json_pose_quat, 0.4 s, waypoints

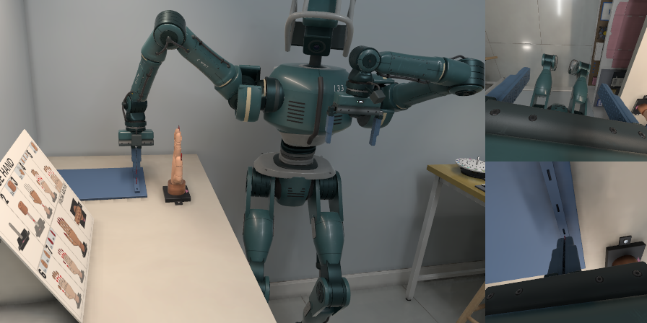R 57 -568 61, 11 3 -99, -23 97 0, 1. L 349 44 280, 0 0 -100, 0 -100 0, 110. Base. Camera 1390 -327 586, -94 8 -34, 6 100 7
{"right": {"position": [0.057, -0.568, 0.061], "rotation": [0.058, -0.117, 0.991, 0.006], "gripper": 0.001}, "left": {"position": [0.349, 0.044, 0.280], "rotation": [0.000, -1.000, 0.000, 0.000], "gripper": 0.110}, "base": [0.000, 0.000, 0.000]}

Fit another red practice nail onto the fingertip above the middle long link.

{"right": {"position": [0.096, -0.510, 0.186], "rotation": [0.056, -0.111, 0.992, 0.037], "gripper": 0.000}, "left": {"position": [0.350, 0.045, 0.280]}}
